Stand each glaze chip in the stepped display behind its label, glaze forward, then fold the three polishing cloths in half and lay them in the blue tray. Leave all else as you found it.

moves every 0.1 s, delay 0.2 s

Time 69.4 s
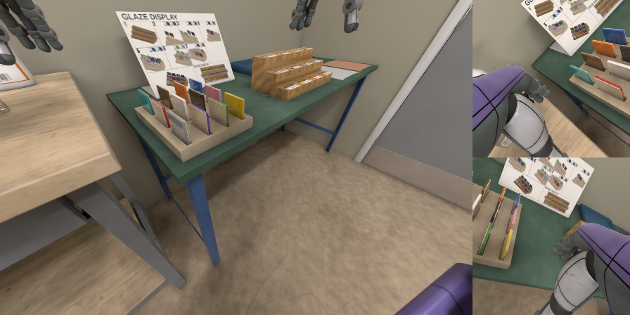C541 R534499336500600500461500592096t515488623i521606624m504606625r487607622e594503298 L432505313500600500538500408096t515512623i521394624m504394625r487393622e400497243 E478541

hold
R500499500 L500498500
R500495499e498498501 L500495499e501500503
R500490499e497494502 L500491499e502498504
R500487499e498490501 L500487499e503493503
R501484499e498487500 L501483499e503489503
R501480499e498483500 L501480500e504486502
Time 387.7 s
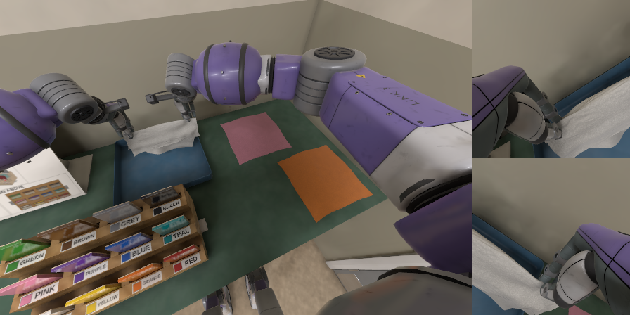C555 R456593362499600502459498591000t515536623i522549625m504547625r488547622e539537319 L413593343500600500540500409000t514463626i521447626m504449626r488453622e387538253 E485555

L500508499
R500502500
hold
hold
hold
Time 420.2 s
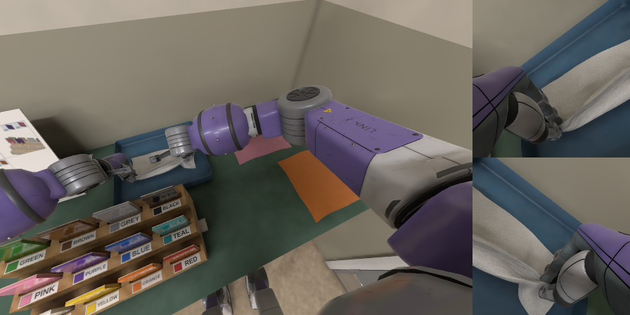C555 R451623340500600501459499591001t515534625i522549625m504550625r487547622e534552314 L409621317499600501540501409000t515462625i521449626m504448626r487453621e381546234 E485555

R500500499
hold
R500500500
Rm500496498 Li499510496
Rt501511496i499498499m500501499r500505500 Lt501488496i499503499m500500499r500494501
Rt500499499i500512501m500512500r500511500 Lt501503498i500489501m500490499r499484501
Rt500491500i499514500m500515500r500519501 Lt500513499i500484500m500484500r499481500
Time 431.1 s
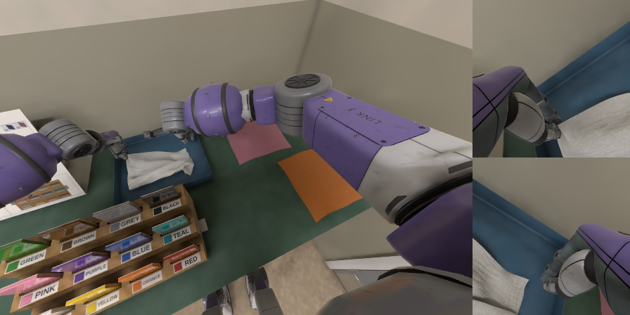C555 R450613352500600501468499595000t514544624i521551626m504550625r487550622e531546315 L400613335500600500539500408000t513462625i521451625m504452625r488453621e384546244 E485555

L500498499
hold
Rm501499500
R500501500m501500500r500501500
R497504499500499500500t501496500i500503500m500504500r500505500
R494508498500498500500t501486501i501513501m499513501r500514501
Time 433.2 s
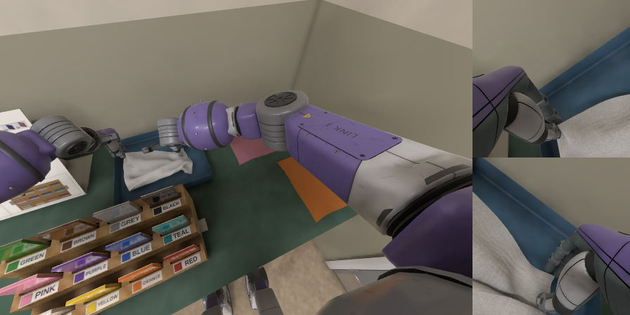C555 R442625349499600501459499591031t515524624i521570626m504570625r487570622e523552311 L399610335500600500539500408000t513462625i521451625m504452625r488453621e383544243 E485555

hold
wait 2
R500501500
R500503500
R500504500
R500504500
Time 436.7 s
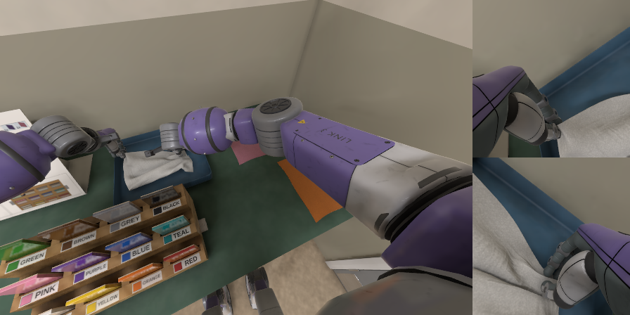C555 R442629349500600500459500591007t516540621i521561623m504563624r487563622e521555309 L399610335500600500539500408000t513462625i521451625m504452625r488453621e383544243 E485555

hold
Rt500502500i500498500m500499500r500498500
Rt500503500i500498500m500499500r500498500
Rr500498500
Ri500498500m500498501r500498500
Rt500503499i500497499m500498500r500498500
Rm500498500
Rt500504499i500496499r500498500
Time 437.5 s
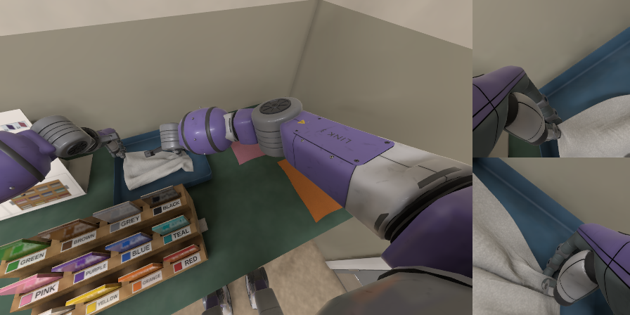C555 R442629349500600500459500591000t516543621i521558624m504559624r487558622e521555309 L399610335500600500539500408000t513462625i521451625m504452625r488453621e383544243 E485555

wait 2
R502499500m500498500 L500500500
R504494501 L500499500
R504489502t500504499 L500498499
R504486502i499495499m500498500r500499500 L501498498
R504485502t500505498 L501499498
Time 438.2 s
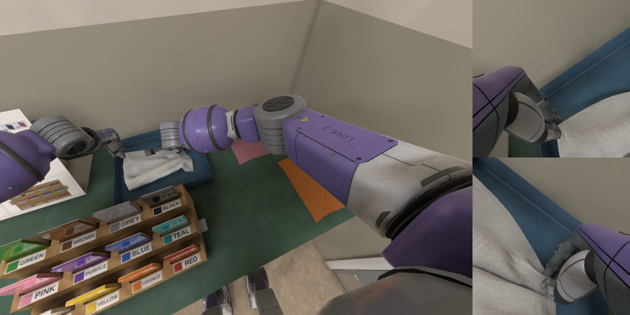C555 R443628349500600500459500591000t516543621i521557624m504558624r487556622e522554310 L400610334500600500539500408000t513462625i521451625m504452625r488453621e383544243 E485555

R503485502 L501499499
R504487502t500506498i500494498m500498499r500499500 L501499499
R504486503 L500498498500499500500
R504486502r500499500 L500498498
R504486502m500499500 L501499498
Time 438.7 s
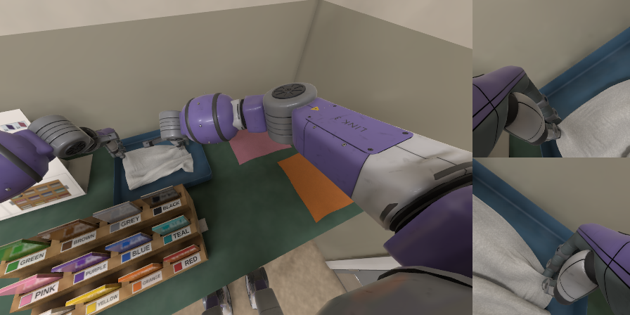C555 R445620350500600500459500591000t516543622i521557624m504556624r487555622e526549313 L400609334500600500540500408000t513462625i521451625m504452625r488453621e383544242 E485555

R504486502 L501499499
R503487502 L501499499
R503487502r500499500 L501499499
R503489502 L500499499
R502494501
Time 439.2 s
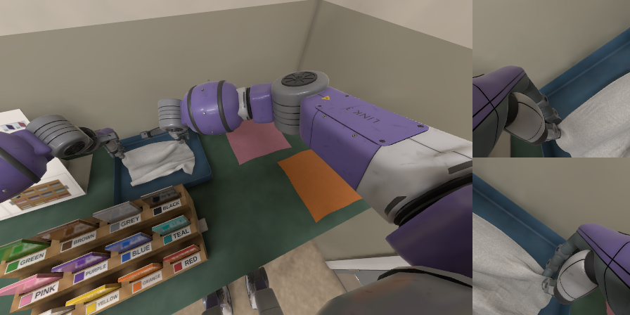C555 R447612351500600500459500591000t516544622i521557624m504556624r487554622e529545315 L400608333500600500540500408000t513462625i521451625m504452625r488453621e382544241 E485555

hold
R500500500
hold
R500499500 L500499499
R500493499 L501494499
R501487499 L501488498
R502483499 L501484497e497490498
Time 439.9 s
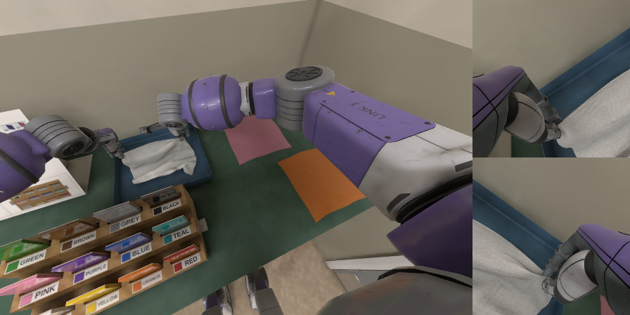C555 R447609352500600500459500591000t516544622i521557624m504556624r487553622e530543316 L400608332500600500540500408000t513462625i521451625m504452625r488453621e382543241 E485555

R502481499 L501482497
R501481499 L501481497499499499500
R501481498 L501481497
R501481498 L501481497
R501481498 L502482496
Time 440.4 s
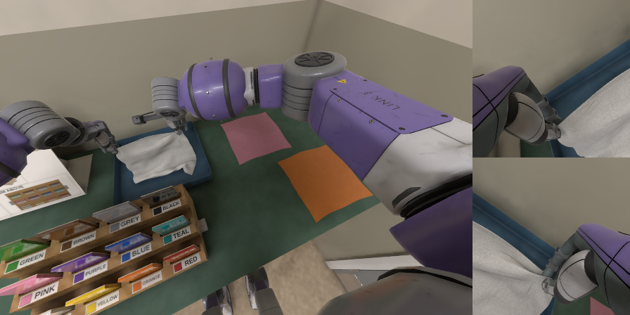C555 R448599351500600500459500591000t516544622i521557624m504556624r487553622e532538317 L401598331500600500541500409000t513462625i521451625m504452625r488453621e381539240 E485555

R501481499 L501482497
R502480499 L501482497
R501481499 L500481498
R500481500 L500481500
R500481501 L500482501
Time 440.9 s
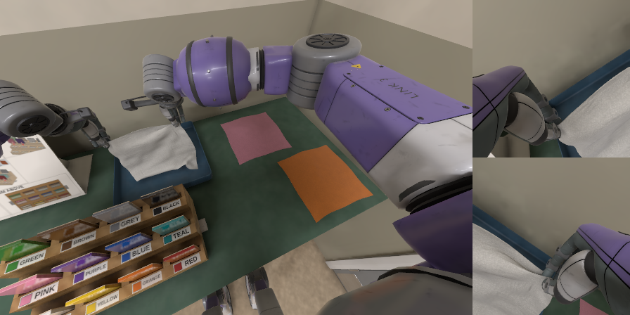C555 R449588350500600500459500591000t516544622i521557624m504556624r487553622e534532318 L402588329500600499541499409000t513462625i521451625m504452625r488453621e380536238 E485555

R500480503 L499481502
R500481503 L498481502
R499481503 L499482502
R499481503 L499481503
R499482504 L498482505e501491505
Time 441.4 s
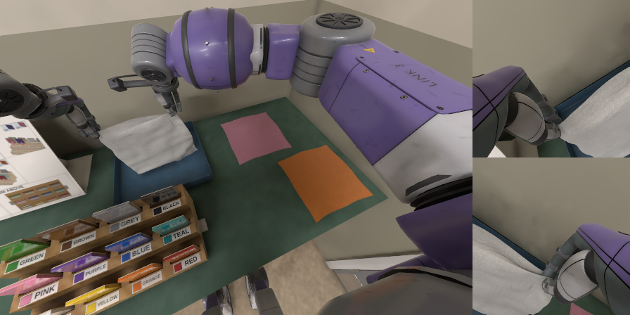C555 R449578351500600500459500591000t516544622i521557624m504556624r487553622e535527319 L401577330500600499541499409000t513462625i521451625m504452625r488453621e380533238 E485555

R497484507 L496484508
R495487511 L495488511
R494490515 L493491514
R493494516 L493494515
R493496515 L494496515
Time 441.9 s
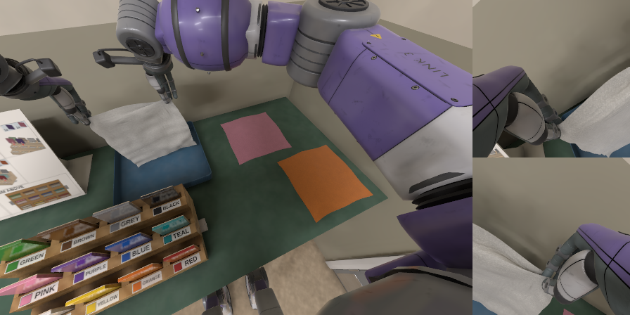C555 R447569355500600500459500591000t516544622i521557624m504556624r487553622e532522318 L399569334500600499541499409000t513462625i521451625m504452625r488453621e380529241 E485555

R494496513 L494497513
R497498507 L496498507
hold
hold
hold
